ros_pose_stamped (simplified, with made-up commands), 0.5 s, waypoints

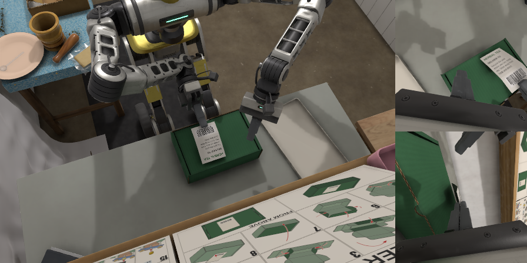R 451 -45 926, 99 -4 -15, 15 0 99, 0. L 546 68 939, 42 -39 -82, -69 -73 0, 0. Base. Camera 859 -235 1821, -39 17 -90, 37 93 1
right_pose: {position: {x: 0.4515, y: -0.0452, z: 0.9264}, orientation: {x: 0.546, y: 0.529, z: 0.450, w: 0.469}}
right_gripper: {position: 0.0002}
left_pose: {position: {x: 0.5458, y: 0.0684, z: 0.9389}, orientation: {x: 0.885, y: -0.353, z: 0.282, w: 0.110}}
left_gripper: {position: 0.0000}
base: {forward: 0.0000, left: 0.0000, turn_left: 0.000}

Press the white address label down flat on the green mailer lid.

right_pose: {position: {x: 0.4489, y: -0.0385, z: 0.9198}, orientation: {x: 0.541, y: 0.533, z: 0.454, w: 0.465}}
right_gripper: {position: 0.0000}
left_pose: {position: {x: 0.5458, y: 0.0667, z: 0.9385}, orientation: {x: 0.885, y: -0.353, z: 0.282, w: 0.110}}
